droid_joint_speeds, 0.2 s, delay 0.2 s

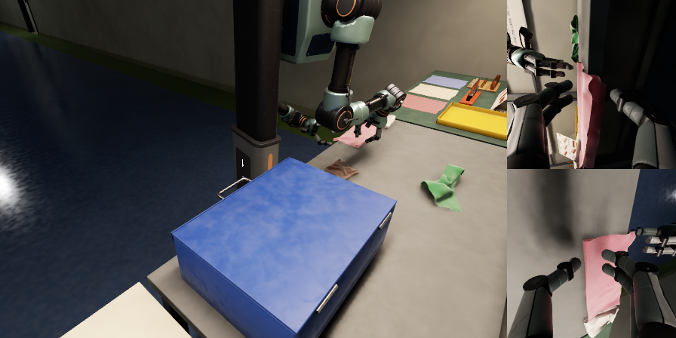R joints -9 -1 107 23 -95 -103, 374 -141 873, 3 40 -92, -27 89 37, 30, tips 0 -24 146, 12 23 147, -12 23 146. L joints -9 -1 61 91 -72 -127, 339 9 818, 25 -95 -17, -5 16 -99, 55, tips 0 37 145, 12 -35 147, -12 -35 147. Torso joints 849. Base. Camera -695 -866 1458, 47 70 -54, 83 -55 0

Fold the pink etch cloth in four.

[0.00, 0.00, 0.01, 0.00, 0.00, 0.00, 0.76, 0.000, 0.000, 0.000, 0.000, 0.000, 0.000, 0.000, 0.000, 0.000, 0.00, 0.00, -0.01, 0.00, 0.00, -0.01, 0.56, 0.000, 0.000, 0.000, 0.000, 0.000, 0.000, 0.000, 0.000, 0.000, 0.000, 0.000, 0.000, 0.00]
